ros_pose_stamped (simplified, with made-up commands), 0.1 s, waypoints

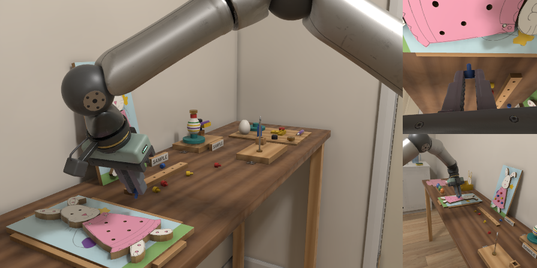R 598 139 876, 7 -49 -87, 99 14 0, 12. Camera 160 632 1129, 50 -84 -23, -86 -51 -1
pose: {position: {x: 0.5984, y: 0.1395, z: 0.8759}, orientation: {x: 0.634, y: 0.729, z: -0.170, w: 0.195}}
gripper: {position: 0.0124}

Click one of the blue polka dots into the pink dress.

pose: {position: {x: 0.5859, y: 0.1534, z: 0.8751}, orientation: {x: 0.632, y: 0.691, z: -0.237, w: 0.259}}
gripper: {position: 0.0002}
